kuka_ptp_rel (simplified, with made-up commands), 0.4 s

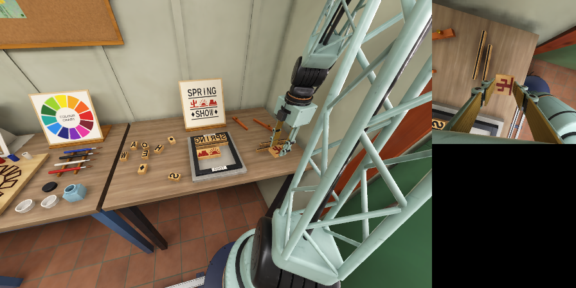R joints 47 11 136 -1 32 -127, 341 -341 97, 0 -1 -100, -99 16 0, 55. Torso joints 10. Base. Head -29 43. Camera 51 169 585, 64 -36 -68, -49 -87 0

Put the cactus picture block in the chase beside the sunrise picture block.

PTP_REL {A1 -11.31, A2 -1.51, A3 -0.31, A4 0.60, A5 1.75, A6 13.39}
GRIP(46.9)
